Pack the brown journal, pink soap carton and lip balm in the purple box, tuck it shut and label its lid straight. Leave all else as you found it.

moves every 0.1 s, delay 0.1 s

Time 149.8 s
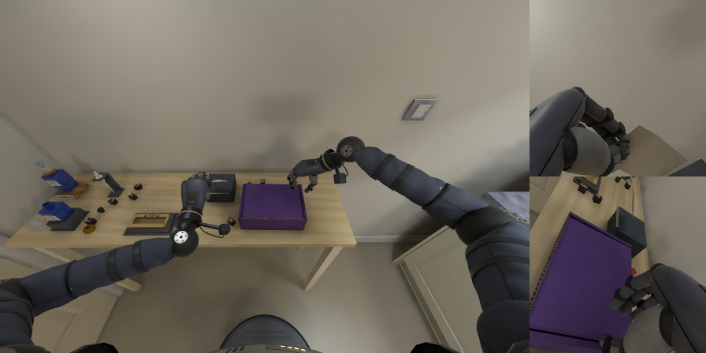C546 R532623356497600501404497529030t515525624i521569625m504570625r487570622l473572609e610579292 L453612354499553585501585447000t515458623i521447625m504447625r488453620l472450610e382599263 E500546

L555500497500500503500e539530523
L555500497500500503500e542526523
L554500497500500503500e544524521
L552500496500500503500e546521518
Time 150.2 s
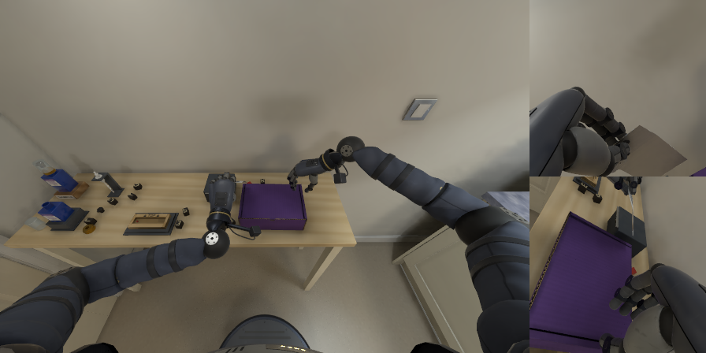C546 R532623355497600501404497529030t515525624i521569625m504570625r487570622l473572609e609578291 L476612352496553585497585447000t515458623i521447625m504447625r488453620l472450610e400610272 E500546

L552500496500500502500e548518516
L553500497500500502500e549515515
L553501497500500503500e550512513
L549500497e546508510
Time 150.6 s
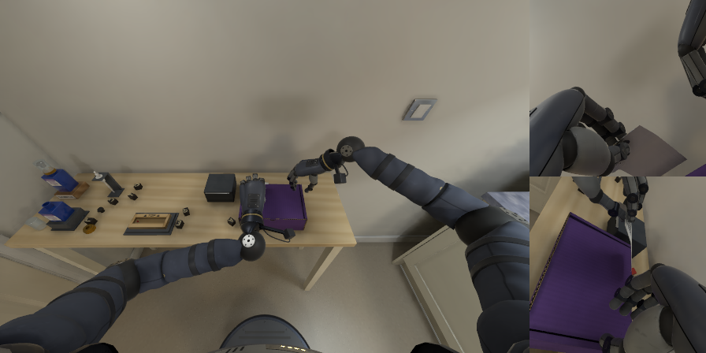C546 R532623355497600501404497529030t515525624i521569625m504570625r487570622l473572609e610579292 L501613351493552585493585447000t515458623i521447625m504447625r488453620l472450610e421617279 E500546

L531500497500501501500
hold
L499500500i499512495m500507496
hold
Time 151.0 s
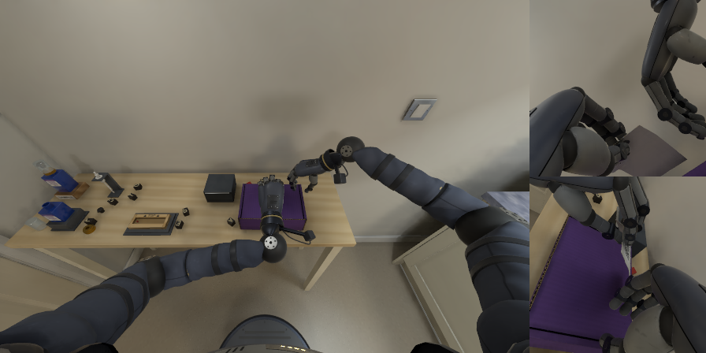C546 R532623356497600501404497529030t515525624i521569625m504570625r487570622l473572609e610579292 L507613351493552585492585447000t515458623i521447625m504448625r488453620l472450610e428618281 E500546

hold
hold
L501508501
L500517501
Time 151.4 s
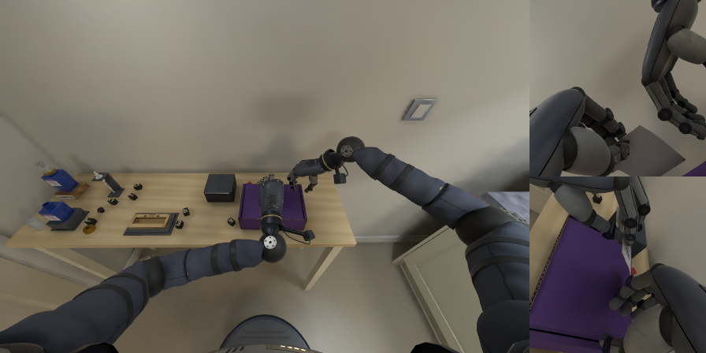C546 R532623356497600501404497529030t515525624i521569625m504570625r487570622l473572609e609579292 L507614351494552585493585447000t515458623i521447625m503448625r488453620l472450610e428618280 E500546

L499521497
R497501501 L499520492
R485505506 L500521489
R471510512 L500520489e500505493
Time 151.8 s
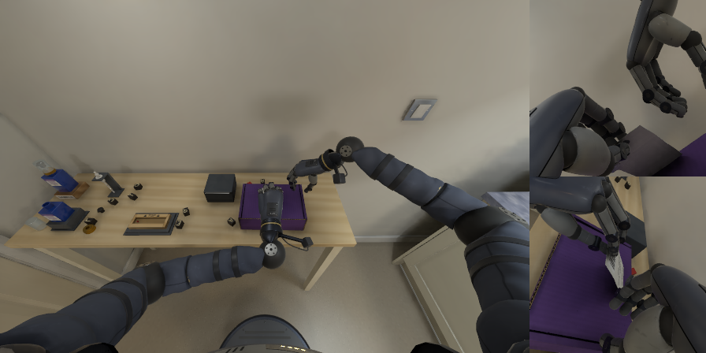C546 R530624357497600501404497529030t515525624i521569625m504570625r487570622l473572609e607579293 L507623348494552585492585447000t515458623i521447625m503448625r488453620l472450610e428621277 E500546

R463512516 L499520490e500504494
R463512517 L499519491e500504494
R466513513501500500500 L499519492
R471515507 L500517493
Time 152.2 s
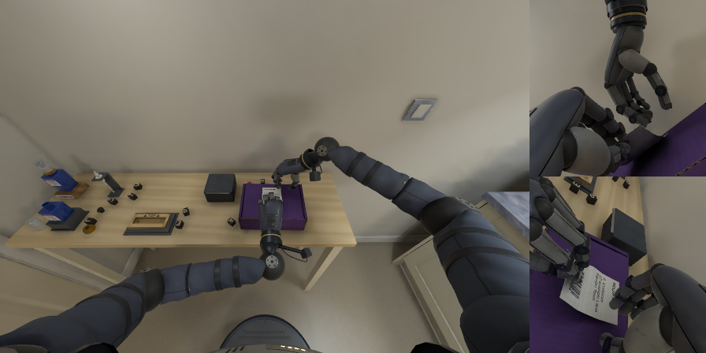C546 R515629363497600501404497529030t515525624i521569625m504570625r487570622l473572609e595582301 L507631344494552585493585447000t515458623i521447625m503448625r488453620l472450610e428622273 E500546

R477516502 L501510495
R482516500
R490515499 L501500499499500500500
R497512500
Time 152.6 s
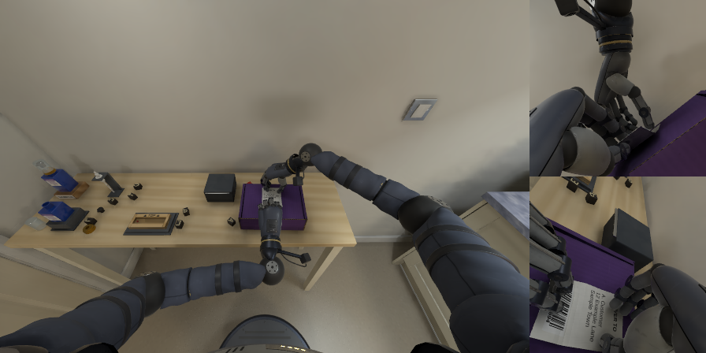C546 R507635364497600501404497529031t515524624i521569625m504570625r487570622l473572609e588586303 L507634343494553585493584447000t515458624i521447625m503448624r487452620l472450610e428623273 E500546

R500509499
hold
L500500500
R501508500
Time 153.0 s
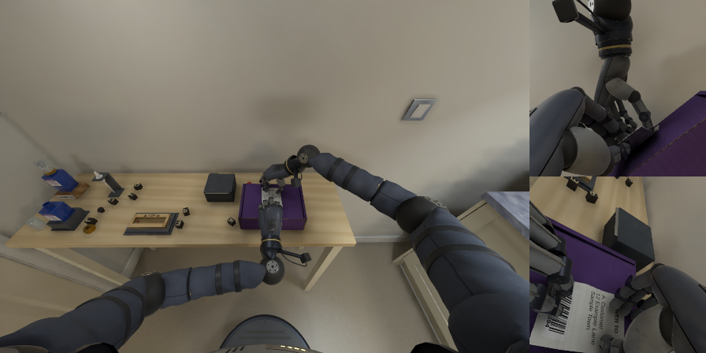C546 R506635364497600502404497529031t515524624i521569625m504570625r487570622l473572609e588586304 L507634344494553585492584447000t515458624i521447625m503448624r487453620l472450610e428623273 E500546

Lt502488495i499509496m501505498
L500499501499500500500t500496499i500503499m500502500
Rt499501501 L500497502497499500500t500501500i500499500m500499500r500499500l500499500
L499495503492499500500t500502500i500498500m500498500r500497500l500497500
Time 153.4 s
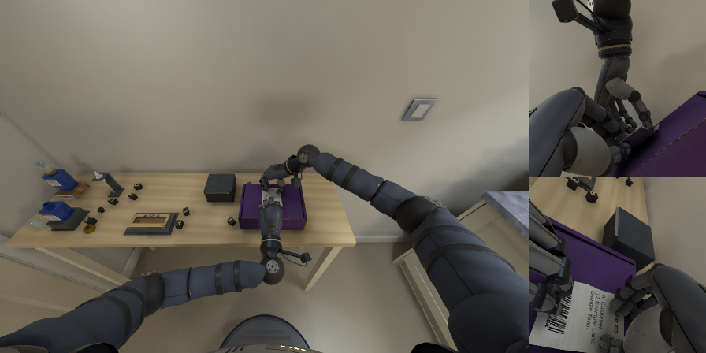C546 R507635364498600502404497529031t515524624i521569625m504570625r487570622l473572609e588586304 L507633344493554584493584445000t515459624i521447625m504448625r488453620l472450609e428623273 E500546

L499495505486499500500t500503500i500496500m500496500r500496500l500496500
L500495506483498499500t500504500i500495500m500495500r500495500l500495500
L500494506482498499500t499510500i500492500m500491500r500488501l500486500e507497507
L500495506481499498500t499511500r500488501l500488500e507496509
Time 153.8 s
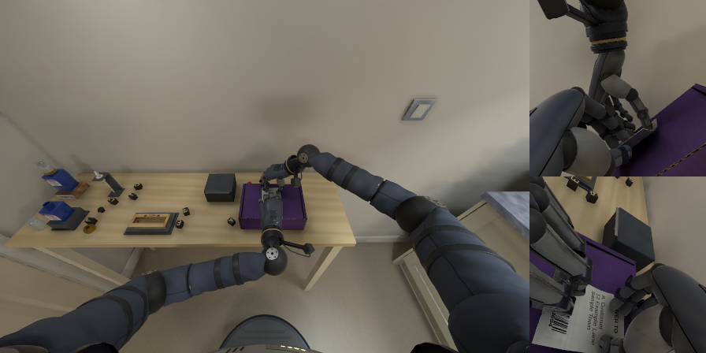C546 R507635364498600502404497529030t515524625i521569625m504570625r487570622l473572609e587586304 L507632345492572569495569428007t516464624i521441625m504442625r487446620l472443610e430623275 E500546

L500496505481499498500t499511500r500490501e508496508
L500498503481499498500t499508500e510498507
L500498501481499498500
L501499499482499498500t498505501m500499501
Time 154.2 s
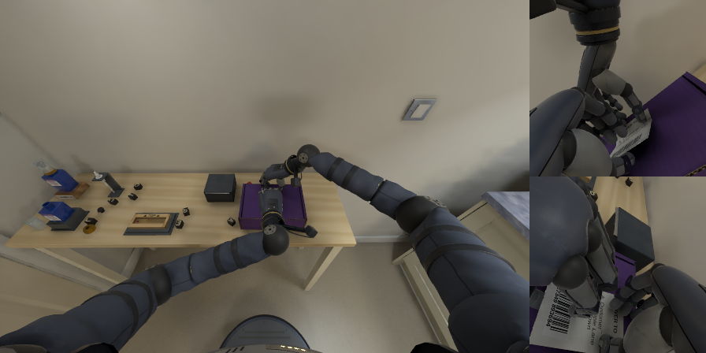C546 R506635364498600501404497529030t516524625i521569625m504570625r487570622l473572609e587586304 L507631345494588547498546411020t516472624i521437625m504437625r487436621l472434609e434621278 E500546

Rt498501500 L500499499484500498500t499502501
L500501498488500498500t500496500
L500501497493500498500
L500501495497500498500t500496500
